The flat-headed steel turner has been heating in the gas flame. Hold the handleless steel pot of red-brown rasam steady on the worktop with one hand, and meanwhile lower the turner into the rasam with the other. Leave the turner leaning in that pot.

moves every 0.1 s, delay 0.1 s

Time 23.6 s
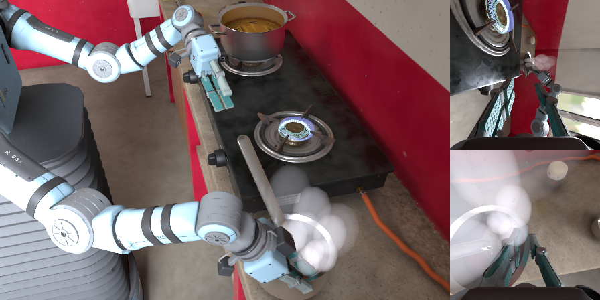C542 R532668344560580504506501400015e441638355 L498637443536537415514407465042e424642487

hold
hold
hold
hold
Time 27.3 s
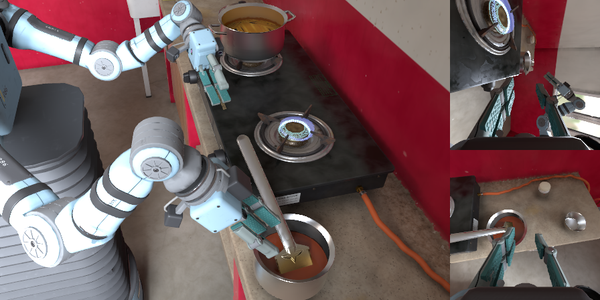C542 R514634343560580504506500400038e437630343 L498636444535537414514407466042e424641488

hold
hold
hold
hold
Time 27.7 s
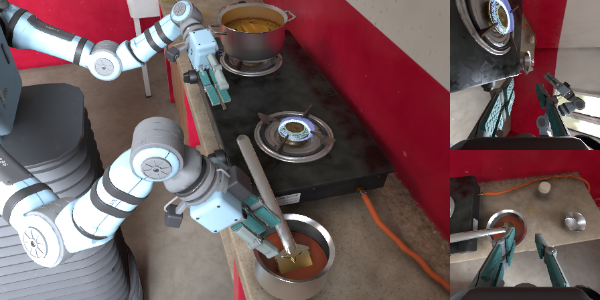C542 R514634343560580504506500400038e437630343 L498636444535537414514407466042e424641488

done
